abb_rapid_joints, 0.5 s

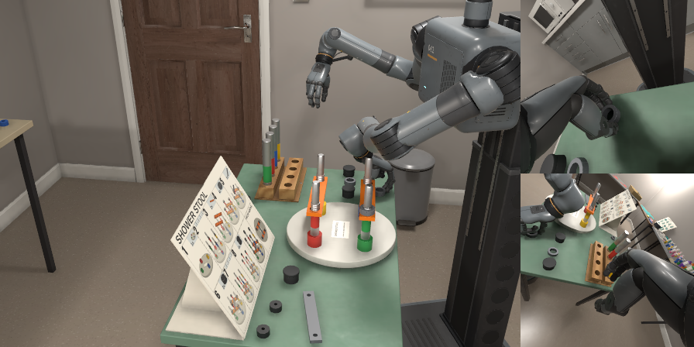R joints -23 42 44 113 87 -98 -60, 322 -523 233, 0 0 -100, 65 76 0, 49, tips 16 14 123, 27 80 124, 6 80 125, -13 40 67. L joints 57 -8 -95 77 93 -64 -80, 188 -208 20, 0 0 -100, 98 19 0, 35, tips 17 -21 124, 26 -72 125, 6 -73 125, -13 -40 67. Torso joints 719. Base. Camera 800 1314 916, -12 -88 -46, -99 15 -3
T_ROB_R: MoveAbsJ [-23.3,41.6,44.3,112.6,86.6,-98.3,-59.6], vmax, fine, tool0;
T_ROB_R: g_MoveTo 49.4;
T_ROB_R: Set_thumb [16.4,14.0,123.3];
T_ROB_R: Set_index [26.6,79.9,124.2];
T_ROB_R: Set_middle [5.6,80.0,124.7];
T_ROB_R: Set_ring [-13.1,40.0,66.5];
T_ROB_L: MoveAbsJ [57.0,-8.0,-95.5,76.6,93.0,-64.0,-79.7], vmax, fine, tool0;
T_ROB_L: g_MoveTo 35.5;
T_ROB_L: Set_thumb [16.6,-20.6,123.6];
T_ROB_L: Set_index [25.9,-72.5,124.7];
T_ROB_L: Set_middle [5.6,-72.7,124.6];
T_ROB_L: Set_ring [-13.1,-40.1,66.8];
Set_torso [718.9];
Set_base [0.0,0.0,0.0];

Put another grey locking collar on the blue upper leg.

T_ROB_R: MoveAbsJ [-23.4,41.5,44.5,112.7,86.7,-98.3,-59.7], vmax, fine, tool0;
T_ROB_R: g_MoveTo 49.8;
T_ROB_R: Set_thumb [16.5,14.1,123.4];
T_ROB_R: Set_index [26.8,80.8,124.2];
T_ROB_R: Set_middle [5.6,80.3,124.1];
T_ROB_R: Set_ring [-13.2,40.0,66.7];
T_ROB_L: MoveAbsJ [57.1,-7.9,-95.4,76.8,93.0,-64.0,-79.5], vmax, fine, tool0;
T_ROB_L: g_MoveTo 14.7;
T_ROB_L: Set_thumb [21.7,-64.5,105.5];
T_ROB_L: Set_index [23.7,-49.2,117.7];
T_ROB_L: Set_middle [5.6,-51.1,116.3];
T_ROB_L: Set_ring [-13.1,-40.1,62.7];
